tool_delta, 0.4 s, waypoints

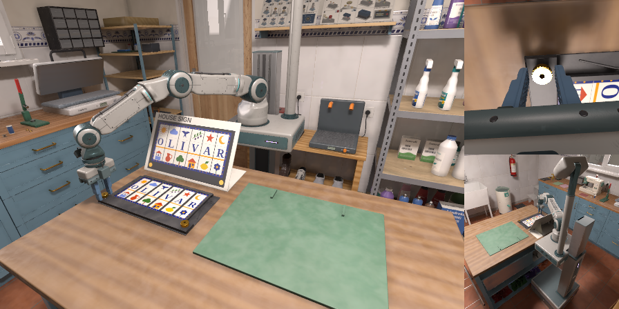R -476 501 755, 0 100 0, 43 0 90, 33. Base. Camera 531, -1 43 90, 100 3 0

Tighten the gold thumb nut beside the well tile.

R500500500500500389500 B500500500
